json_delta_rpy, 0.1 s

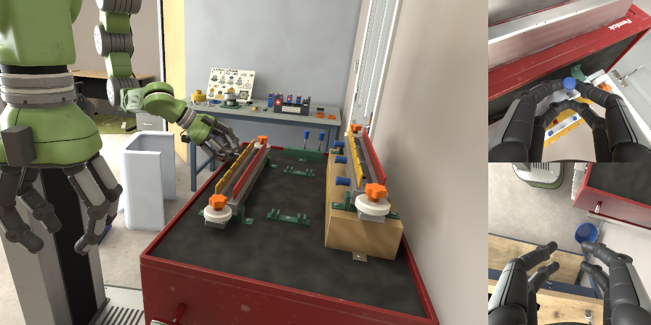R 357 -518 1101, 0 0 -100, 99 14 0, 35, tips 19 -26 147, 18 26 147, -18 25 147, -18 -25 147. L 462 60 1011, 77 24 -59, 11 86 50, 8, tips 18 11 145, 18 -13 145, -18 -5 145, -18 5 145. Base. Camera 583 -791 1315, -9 92 -37, 99 12 5

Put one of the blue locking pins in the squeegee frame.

{"left": {"position": {"x": 3.4, "y": -0.9, "z": -0.2}, "grip": 0.00}}
